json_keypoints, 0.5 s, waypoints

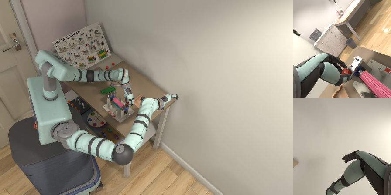R 648 -239 313, 47 7 -88, 87 13 48, 81, tips 13 -10 103, 18 89 104, 3 90 105. L 500 -22 123, 0 -1 -100, -18 98 -1, 15, tips 18 -25 104, 22 -54 106, 4 -51 105. Base. Camera 81 -863 1363, 34 52 -78, 89 -45 9
{"right": {"points": [591.2, -247.9, 418.0, 604.3, -246.0, 288.6, 691.6, -232.7, 336.7], "thumb": [12.6, -10.4, 103.3], "index": [17.8, 89.0, 104.3], "middle": [3.4, 89.6, 105.3]}, "left": {"points": [500.1, -21.3, 242.8, 496.6, -5.1, 122.7, 503.0, -39.2, 123.0], "thumb": [17.6, -25.4, 104.3], "index": [21.9, -54.2, 105.6], "middle": [3.7, -51.3, 104.7]}, "base": [0.0, 0.0, 0.000]}

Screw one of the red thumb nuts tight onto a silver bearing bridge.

{"right": {"points": [590.7, -247.6, 418.3, 603.9, -246.0, 288.9, 691.2, -232.7, 337.1]}, "left": {"points": [499.7, -21.0, 242.4, 494.9, 4.2, 122.3, 504.3, -47.6, 122.5], "thumb": [13.7, -17.1, 104.4], "index": [21.1, -61.7, 105.6], "middle": [3.6, -64.0, 104.7]}, "base": [0.1, 0.0, 0.000]}
